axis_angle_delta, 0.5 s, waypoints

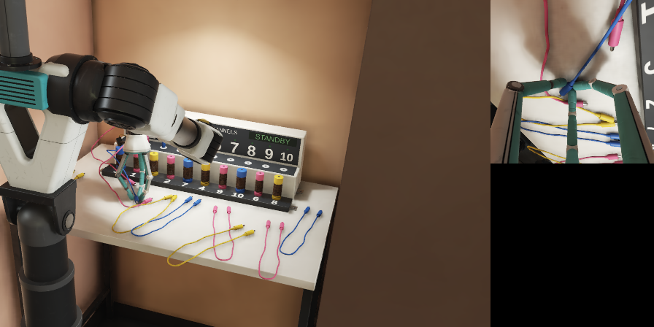R 501 0 10, -23 -12 -97, 62 -79 -5, 11, tips 0 -18 199, 6 5 197, -9 5 200. Base. Camera -886 -646 864, 88 19 -43, 25 -97 8

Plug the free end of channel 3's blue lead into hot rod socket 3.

position: -0.2 -0.3 -1.4; rotation: -0.95 -0.01 -0.33 0.9; gripper: 3.3; thumb: 0.0 3.0 -1.2; index: -2.9 -1.9 -1.7; middle: 3.6 -2.1 -2.1
base: 0.0 0.0 0.0
